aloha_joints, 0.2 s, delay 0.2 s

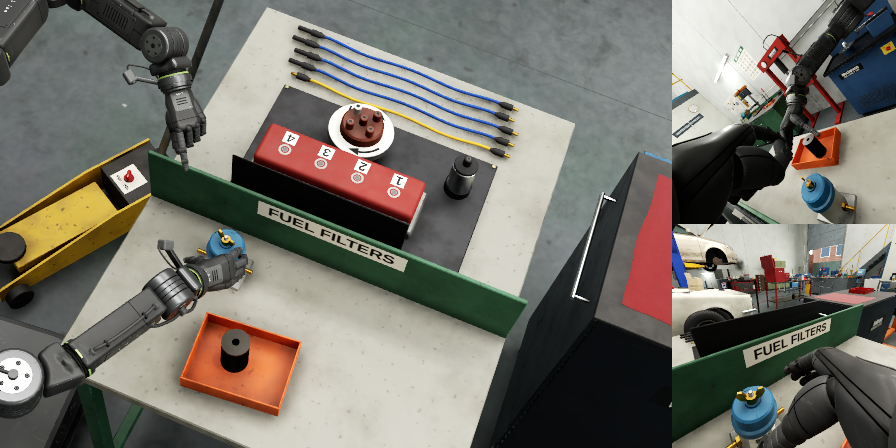R joints 78 14 -88 74 92 -32 40, 568 144 174, -29 61 -74, 89 46 3, 81, tips 12 -11 103, 18 89 104, 3 90 105, -11 90 102, -24 88 86. L joints 93 92 -90 116 125 -45 -42, 452 298 263, 21 -27 -94, -57 74 -34, 0, tips 28 -65 79, 24 -92 102, 4 -34 54, -8 -31 49, -18 -32 46. Torso joints 801. Base. Camera 849 -733 1800, -4 53 -85, 96 26 12
[1.619, 1.598, -1.564, 2.027, 2.186, -0.777, -0.728, 0.00, 0.028, -0.065, 0.079, 0.024, -0.092, 0.102, 0.004, -0.034, 0.054, -0.008, -0.031, 0.049, -0.018, -0.032, 0.046, 1.362, 0.245, -1.531, 1.300, 1.598, -0.557, 0.693, 1.00, 0.012, -0.011, 0.103, 0.018, 0.089, 0.104, 0.003, 0.090, 0.105, -0.011, 0.090, 0.102, -0.024, 0.088, 0.086, 0.801, 0.000, 0.000, 0.000]

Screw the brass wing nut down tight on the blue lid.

[1.618, 1.601, -1.565, 2.023, 2.195, -0.779, -0.738, 0.00, 0.028, -0.066, 0.079, 0.024, -0.092, 0.102, 0.004, -0.033, 0.054, -0.008, -0.032, 0.049, -0.018, -0.032, 0.046, 1.408, 0.352, -1.523, 1.436, 1.605, -0.591, 0.743, 1.00, 0.012, -0.011, 0.104, 0.018, 0.089, 0.104, 0.003, 0.090, 0.105, -0.010, 0.089, 0.102, -0.024, 0.088, 0.086, 0.802, 0.000, 0.000, 0.000]
